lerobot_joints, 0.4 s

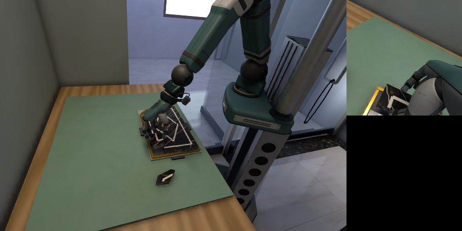R joints -46 24 122 3 29, 391 379 74, -24 18 -96, 91 37 -16, 23, tips 15 20 124, 15 72 125, 6 45 63. Torso joints 629. Base. Camera 261 866 515, 13 -82 -56, -97 -23 11
{"j1.pos": -45.5, "j2.pos": 23.5, "j3.pos": 122.1, "j4.pos": 3.3, "j5.pos": 29.2, "grip.pos": 24, "thumb_x.pos": 14.5, "thumb_y.pos": 20.1, "thumb_z.pos": 124.1, "index_x.pos": 15.3, "index_y.pos": 72.2, "index_z.pos": 125.0, "middle_x.pos": 6.3, "middle_y.pos": 44.6, "middle_z.pos": 63.2, "t1.pos": 629.2, "forward.pos": 0.0, "left.pos": 0.0, "turn_left.pos": 0.0}

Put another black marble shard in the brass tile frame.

{"j1.pos": -46.4, "j2.pos": 24.2, "j3.pos": 121.8, "j4.pos": 2.8, "j5.pos": 29.3, "grip.pos": 8, "thumb_x.pos": 15.0, "thumb_y.pos": 30.1, "thumb_z.pos": 122.2, "index_x.pos": 16.4, "index_y.pos": 62.6, "index_z.pos": 123.2, "middle_x.pos": 6.3, "middle_y.pos": 44.6, "middle_z.pos": 63.1, "t1.pos": 629.2, "forward.pos": 0.0, "left.pos": 0.0, "turn_left.pos": 0.0}
